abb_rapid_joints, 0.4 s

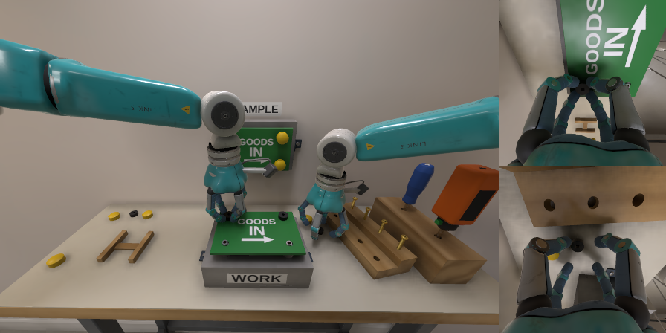R joints 65 35 -83 77 -104 69 94, 489 -178 26, 0 -1 -100, -80 60 0, 50, tips 0 -31 123, 31 0 123, 0 32 123, -32 0 123. L joints 74 23 -79 80 -103 79 -64, 459 47 97, 0 0 -100, -71 -70 0, 19, tips 0 16 123, 17 0 123, 0 -16 123, -16 0 123. Torso joints 570. Base. Head 0 25. Camera 169 0 347, 91 0 -42, 0 -100 0
T_ROB_R: MoveAbsJ [65.2,35.4,-83.1,76.9,-103.5,69.4,93.5], vmax, fine, tool0;
T_ROB_R: g_MoveTo 49.7;
T_ROB_R: Set_thumb [0.0,-31.4,122.9];
T_ROB_R: Set_index [31.4,0.0,123.0];
T_ROB_R: Set_middle [0.0,31.7,123.1];
T_ROB_R: Set_ring [-31.6,0.0,122.9];
T_ROB_L: MoveAbsJ [73.5,23.0,-79.5,80.2,-102.7,78.9,-63.7], vmax, fine, tool0;
T_ROB_L: g_MoveTo 18.8;
T_ROB_L: Set_thumb [0.0,16.4,123.1];
T_ROB_L: Set_index [16.5,0.0,122.9];
T_ROB_L: Set_middle [0.0,-15.8,123.0];
T_ROB_L: Set_ring [-15.6,0.0,122.9];
Set_torso [570.2];
Set_base [0.0,0.0,0.0];
Set_head [0.0,25.0];

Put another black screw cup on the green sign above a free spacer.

T_ROB_R: MoveAbsJ [64.0,34.0,-83.6,74.6,-104.3,68.0,92.7], vmax, fine, tool0;
T_ROB_R: g_MoveTo 27.2;
T_ROB_R: Set_thumb [0.0,-19.4,122.9];
T_ROB_R: Set_index [19.4,0.0,123.0];
T_ROB_R: Set_middle [0.0,19.7,123.1];
T_ROB_R: Set_ring [-19.6,0.0,122.9];
T_ROB_L: MoveAbsJ [74.7,23.8,-78.7,81.3,-101.6,80.1,-63.3], vmax, fine, tool0;
T_ROB_L: g_MoveTo 32.0;
T_ROB_L: Set_thumb [0.0,22.9,123.0];
T_ROB_L: Set_index [22.9,0.0,122.8];
T_ROB_L: Set_middle [0.0,-23.1,122.9];
T_ROB_L: Set_ring [-23.0,0.0,122.7];
Set_base [0.1,0.0,0.0];
Set_head [-0.1,25.0];
